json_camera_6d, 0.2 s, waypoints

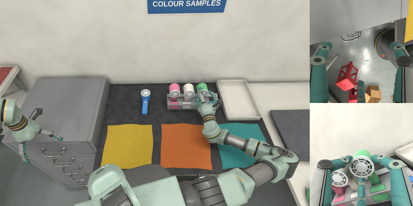R 259 -55 1001, -5 -83 56, 52 46 72, 50, tips 0 -31 146, 29 17 146, -29 17 146. L -490 173 792, 2 63 78, 96 -22 15, 142, tips 0 82 147, 71 -41 147, -71 -41 147. Base. Camera 892, -2 -63 -78
{"right": {"position": [0.259, -0.055, 1.001], "rotation": [0.852, -0.326, -0.409, 0.521, 0.457, 0.720], "gripper": 0.050, "thumb": [0.000, -0.031, 0.146], "index": [0.029, 0.017, 0.146], "middle": [-0.029, 0.017, 0.146]}, "left": {"position": [-0.490, 0.173, 0.792], "rotation": [-0.263, -0.747, 0.611, 0.965, -0.215, 0.152], "gripper": 0.142, "thumb": [0.000, 0.082, 0.147], "index": [0.071, -0.041, 0.147], "middle": [-0.071, -0.041, 0.147]}, "base": [0.000, 0.000, 0.000]}

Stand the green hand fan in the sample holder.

{"right": {"position": [0.259, -0.055, 1.001], "rotation": [0.853, -0.323, -0.410, 0.520, 0.455, 0.723], "gripper": 0.035, "thumb": [0.000, -0.024, 0.144], "index": [0.018, 0.012, 0.143], "middle": [-0.018, 0.012, 0.143]}, "left": {"position": [-0.490, 0.173, 0.792], "rotation": [-0.263, -0.747, 0.610, 0.965, -0.216, 0.151], "gripper": 0.142, "thumb": [0.000, 0.082, 0.147], "index": [0.071, -0.041, 0.147], "middle": [-0.071, -0.041, 0.147]}, "base": [0.000, 0.000, 0.001]}
